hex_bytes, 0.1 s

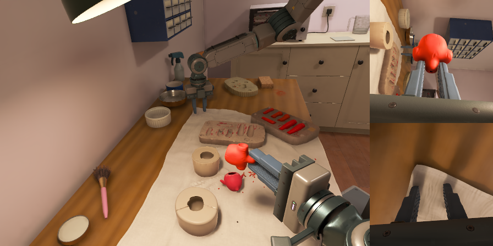R 27 468 889, 0 100 0, 98 0 21, 33. L 112 290 326, -44 2 90, 2 -100 3, 19. Camera 481, -4 51 86, 100 8 0

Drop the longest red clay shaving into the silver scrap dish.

8038017FA800800800B83800800800800800800DC1
